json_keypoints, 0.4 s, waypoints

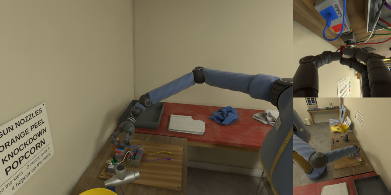R 948 -182 108, 28 72 -64, -92 39 2, 0, tips 0 -14 159, 15 10 160, -15 4 159. Base. Camera 512 789 842, 23 -91 -36, -97 -25 1
{"arm": {"points": [914.6, -268.1, 185.1, 957.6, -186.1, 108.2, 939.2, -178.4, 108.7], "thumb": [0.0, -13.7, 158.6], "index": [15.2, 10.1, 159.9], "middle": [-15.2, 3.9, 159.2]}, "base": [0.0, 0.0, 0.000]}

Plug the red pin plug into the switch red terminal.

{"arm": {"points": [921.5, -270.9, 167.5, 965.2, -187.0, 93.0, 946.2, -179.5, 93.1], "thumb": [0.0, -8.9, 155.6], "index": [15.2, 6.3, 157.9], "middle": [-15.2, 1.8, 157.9]}, "base": [0.0, 0.0, -0.001]}
